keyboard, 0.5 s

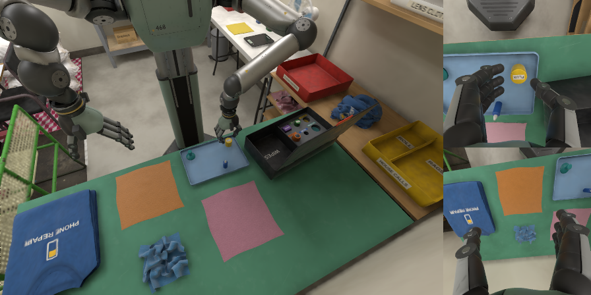R -340 465 342, 0 100 0, 93 0 36, 126, tips 0 -75 145, 23 74 147, 0 74 147, -23 74 147. L 33 751 619, 0 100 1, 96 0 27, 46, tips 0 32 144, 23 -31 147, 0 -31 147, -23 -31 146. Base. Camera 820, 0 81 59, 100 0 0

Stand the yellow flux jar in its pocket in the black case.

L> d2 f5 l2
